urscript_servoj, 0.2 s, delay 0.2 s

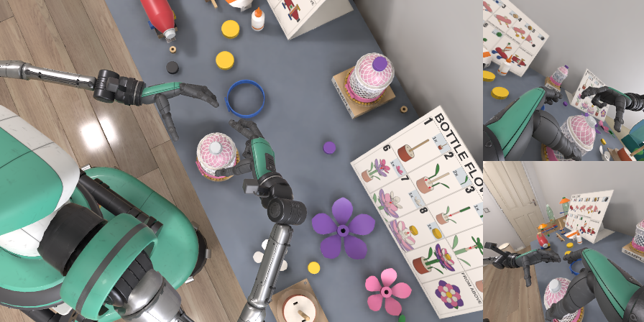R joints -16 58 29 125 111 -63 12, 390 -227 189, -21 75 -62, 96 29 2, 96, tips 15 -12 123, 23 105 125, 6 106 125, -10 40 66, -22 39 60. L joints 45 41 -68 116 45 -7 81, 410 -117 141, -23 -95 -20, -96 25 -9, 96, tips 15 14 122, 21 -108 123, 4 -109 124, -12 -109 120, -28 -106 101. Torso joints 205. Base. Camera 200 -396 1370, 15 11 -98, 57 -82 0
servoj([-0.2753, 1.0094, 0.5146, 2.1805, 1.9333, -1.1004, 0.2145]) # right
rq_move(0) # right
set_thumb([0.015, -0.012, 0.123]) # right
set_index([0.023, 0.105, 0.125]) # right
set_middle([0.006, 0.106, 0.125]) # right
set_ring([-0.010, 0.040, 0.066]) # right
set_little([-0.022, 0.039, 0.060]) # right
servoj([0.7845, 0.7102, -1.1890, 2.0249, 0.7839, -0.1211, 1.4140]) # left
rq_move(0) # left
set_thumb([0.015, 0.014, 0.122]) # left
set_index([0.021, -0.108, 0.123]) # left
set_middle([0.004, -0.109, 0.124]) # left
set_ring([-0.012, -0.109, 0.120]) # left
set_little([-0.028, -0.106, 0.101]) # left
set_torso([0.205])
set_base([0.000, 0.000, 0.0000])

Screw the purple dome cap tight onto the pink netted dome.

set_index([0.024, 0.105, 0.125]) # right
set_ring([-0.010, 0.040, 0.065]) # right
set_little([-0.021, 0.039, 0.060]) # right
servoj([0.9933, 0.7091, -1.3964, 1.9627, 0.8944, 0.0026, 1.4190]) # left
set_thumb([0.015, 0.014, 0.123]) # left
set_middle([0.004, -0.108, 0.124]) # left
set_base([0.000, 0.000, 0.0003])
